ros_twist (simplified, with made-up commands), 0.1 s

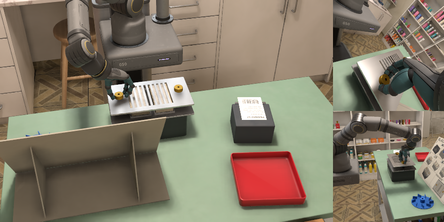R 472 -92 920, 0 -1 -100, -27 96 -1, 28, tips 14 20 104, 20 61 105, 5 61 105. Base. Camera 1562 -179 1748, -75 16 -64, 21 98 0

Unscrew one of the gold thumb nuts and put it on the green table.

twist: {linear: {x: 0.000, y: -0.004, z: 0.001}, angular: {x: 0.00, y: 0.00, z: -2.12}}
gripper: {position: 0.037}
thumb: {thumb_x: 0.000, thumb_y: 0.000, thumb_z: 0.000}
index: {index_x: 0.000, index_y: 0.000, index_z: 0.000}
middle: {middle_x: 0.000, middle_y: 0.000, middle_z: 0.000}
cmd_vel: {linear: {x: 0.000, y: 0.000}, angular: {z: 0.00}}
